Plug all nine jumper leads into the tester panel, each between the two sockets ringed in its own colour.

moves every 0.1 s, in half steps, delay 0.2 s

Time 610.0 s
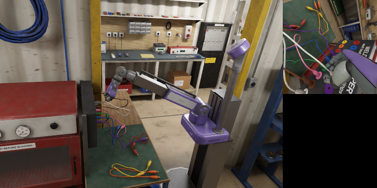C527 R455685597447575540495544410017t515531622i524565623m506562623r492532578l482532570e504645606

R558530563485566509500t500504500i500496499
R554540559485568509500t500504500i500496499
R552548555487568507500i500497500
R549554552489568509500i500500501
R545562548491566509500
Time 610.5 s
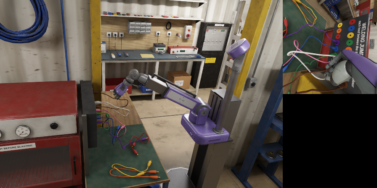C527 R471693614468579553442528424006t515537622i524559622m506557623r492532578l482532570e524656613

R543570546491568509500i500498500
R538578541493568511500
R538584537495568511500
R533590531497564510500
R531596529499564512500
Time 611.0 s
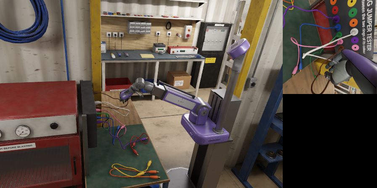C527 R482711625495582557407516468004t515538622i524557622m506557623r492532578l482532570e534673611

R529604527499560514500
R529612525501556514500
R528620523502550516500
R530624521502542520500
R524624520502530522500
